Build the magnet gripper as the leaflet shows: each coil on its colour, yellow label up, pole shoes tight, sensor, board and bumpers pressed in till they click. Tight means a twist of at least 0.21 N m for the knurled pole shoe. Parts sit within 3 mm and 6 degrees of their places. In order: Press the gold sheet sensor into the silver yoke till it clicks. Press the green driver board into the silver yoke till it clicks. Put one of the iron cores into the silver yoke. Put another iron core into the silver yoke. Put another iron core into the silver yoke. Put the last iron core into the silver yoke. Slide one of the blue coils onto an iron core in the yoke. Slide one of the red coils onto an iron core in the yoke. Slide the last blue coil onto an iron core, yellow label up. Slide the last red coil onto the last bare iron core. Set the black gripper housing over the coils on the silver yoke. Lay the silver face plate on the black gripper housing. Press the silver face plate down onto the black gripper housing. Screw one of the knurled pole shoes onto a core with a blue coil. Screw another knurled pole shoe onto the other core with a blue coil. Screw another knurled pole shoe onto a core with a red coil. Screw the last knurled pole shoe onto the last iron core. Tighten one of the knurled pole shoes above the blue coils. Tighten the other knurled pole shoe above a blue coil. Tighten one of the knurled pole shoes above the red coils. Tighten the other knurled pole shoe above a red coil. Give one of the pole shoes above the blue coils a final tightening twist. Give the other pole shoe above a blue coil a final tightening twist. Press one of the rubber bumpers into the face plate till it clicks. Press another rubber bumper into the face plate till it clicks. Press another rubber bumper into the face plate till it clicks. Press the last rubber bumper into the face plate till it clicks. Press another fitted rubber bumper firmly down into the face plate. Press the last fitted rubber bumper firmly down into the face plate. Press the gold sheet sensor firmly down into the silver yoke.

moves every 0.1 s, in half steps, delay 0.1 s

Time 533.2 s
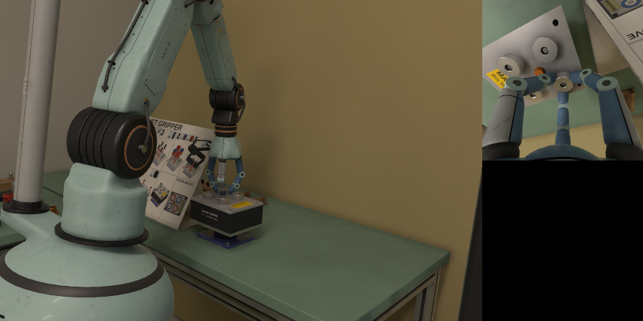C512 R496587555500600500511500599022t500481645i518509646m485510645e474459502

R500498500500504500500
hold
R500498500500504500500
Ri464487476m528477477
R500498500500504500500
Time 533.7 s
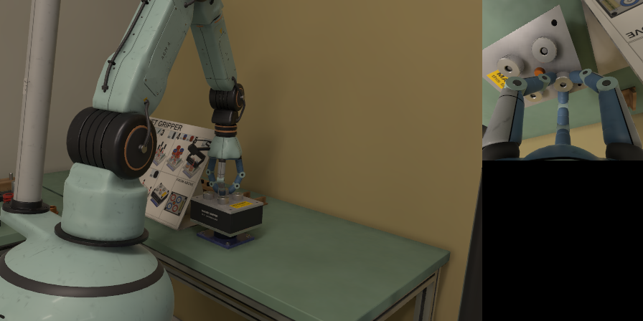C512 R496587555500600500513500599022t500481645i518509646m485510645e474459502

hold
R500498500500504500500
hold
R500498500500504500500
R500498500500506500500
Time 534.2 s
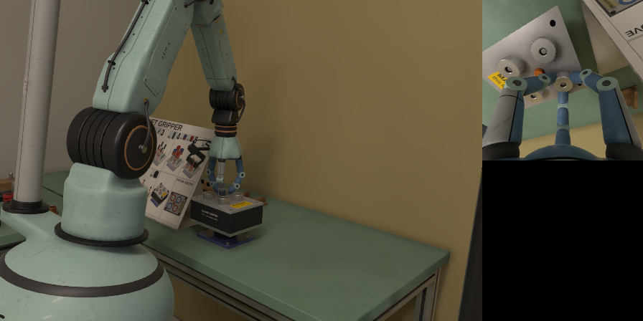C512 R496587555500600500515500599022t500481645i517510646m484510645e474459502

hold
hold
R500498500500504500500
hold
R500498500500504500500
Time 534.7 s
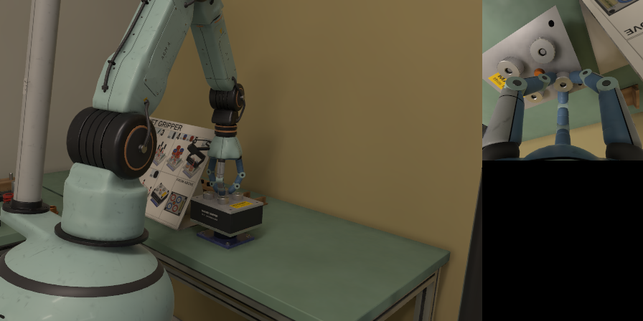C512 R496587555500600500518500598022t500481645i517510646m484510645e474459502

R500498500500506500500
hold
hold
R500498500500504500500
hold
